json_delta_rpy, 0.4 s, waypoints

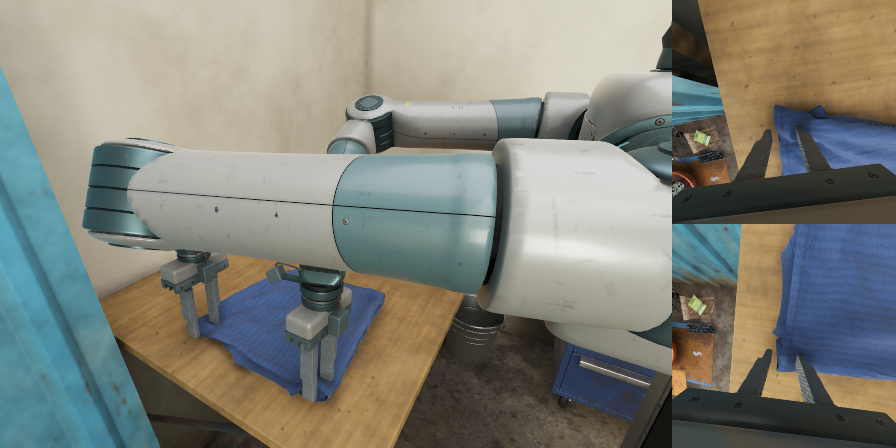R 428 157 30, 0 9 -100, 1 -100 -9, 44. L 732 156 26, 0 5 -100, 1 -100 -5, 44. Base. Camera 160 523 538, 48 -77 -41, -85 -53 -1

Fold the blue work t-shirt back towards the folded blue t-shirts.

{"right": {"position": {"x": -0.2, "y": 0.0, "z": -2.5}}, "left": {"position": {"x": 0.0, "y": -0.4, "z": -3.0}}, "base": {"forward": 0.0, "left": -0.1, "turn_left": 0.0}}
